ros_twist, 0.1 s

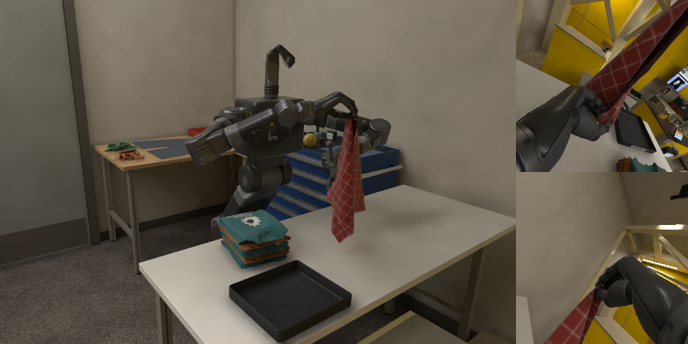R 512 -73 1301, 45 74 -50, 26 43 87, 0, tips 15 42 123, 21 55 125, 4 50 126, -12 47 122, -28 49 109. L 441 -53 1017, 31 -90 -31, -95 -32 0, 17, tips 15 -32 124, 21 -63 126, 4 -64 125, -13 -62 122, -28 -64 109. Base. Camera 1345 -1079 1482, -77 57 -29, 60 80 2

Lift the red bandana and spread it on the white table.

right_twist: {linear: {x: 0.000, y: 0.000, z: 0.000}, angular: {x: 0.00, y: 0.00, z: 0.00}}
right_gripper: {position: 0.000}
right_thumb: {thumb_x: 0.000, thumb_y: 0.000, thumb_z: 0.000}
right_index: {index_x: 0.000, index_y: 0.000, index_z: 0.000}
right_middle: {middle_x: 0.000, middle_y: 0.000, middle_z: 0.000}
right_ring: {ring_x: 0.000, ring_y: 0.000, ring_z: 0.000}
right_little: {little_x: 0.000, little_y: 0.000, little_z: 0.000}
left_twist: {linear: {x: 0.000, y: 0.000, z: 0.000}, angular: {x: 0.00, y: 0.00, z: 0.00}}
left_gripper: {position: 0.012}
left_thumb: {thumb_x: -0.002, thumb_y: 0.042, thumb_z: 0.023}
left_index: {index_x: 0.000, index_y: -0.005, index_z: 0.013}
left_middle: {middle_x: -0.003, middle_y: 0.000, middle_z: 0.011}
left_ring: {ring_x: 0.010, ring_y: -0.035, ring_z: 0.000}
left_little: {little_x: 0.000, little_y: -0.025, little_z: 0.000}
cmd_vel: {linear: {x: 0.000, y: 0.000}, angular: {z: 0.00}}
